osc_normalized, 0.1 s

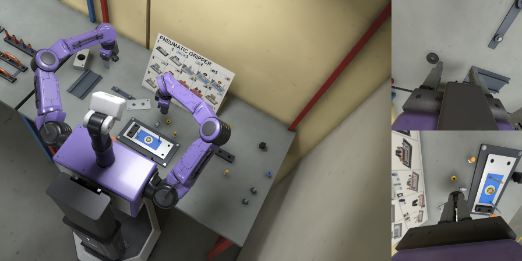R 464 -27 139, -1 0 -100, -97 -25 1, 10. L 603 359 81, 0 0 -100, -99 -11 0, 65. Base. Camera -296 -355 1547, 46 9 -88, 44 -89 13

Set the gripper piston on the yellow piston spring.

[0.000, 0.000, 0.000, 0.000, 0.000, 0.000, 0.99, 0.000, 0.000, 0.000, 0.000, 0.000, 0.000, -0.38, 0.094, -0.001, -0.031]
